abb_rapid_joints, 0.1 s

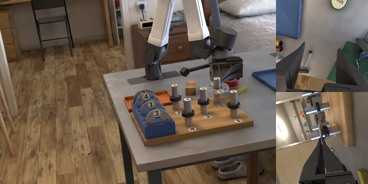R joints 45 18 153 -61 149 -73, 399 -196 70, 95 -26 -17, -17 4 -98, 2. L joints 10 24 74 82 86 10, 388 220 126, -1 -7 -100, 1 100 -7, 75. Camera 1521 -678 509, -92 20 -35, 24 96 -10
T_ROB_R: MoveAbsJ [45.3,17.7,153.1,-60.9,149.0,-73.0], vmax, fine, tool0;
T_ROB_R: g_MoveTo 2.5;
T_ROB_L: MoveAbsJ [10.3,24.4,74.0,81.7,85.9,9.8], vmax, fine, tool0;
T_ROB_L: g_MoveTo 75.0;

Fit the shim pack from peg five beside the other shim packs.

T_ROB_R: MoveAbsJ [45.3,12.6,152.6,-56.6,149.0,-73.0], vmax, fine, tool0;
T_ROB_R: g_MoveTo 0.0;
